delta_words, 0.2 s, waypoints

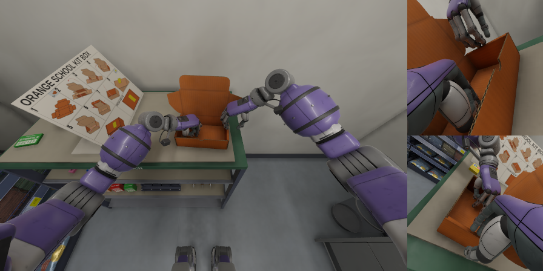R 120 415 373, -1 100 1, -99 -1 11, 30, tips 15 24 124, 21 69 125, 4 70 126, -12 69 121. L -29 481 388, 28 95 16, -82 32 -47, 0, tips 21 -44 80, 19 -40 121, 6 -44 75, -10 -40 66. Base. Head 0 52. Camera 1384, 0 79 62, 100 0 0

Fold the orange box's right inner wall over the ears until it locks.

R down 1 away 2 tipright 1 open 5t500499500i500500500m499509504r500500500 L left 1 down 9 tipleft 1t501500500i498496502m500500500r500500500 E501499
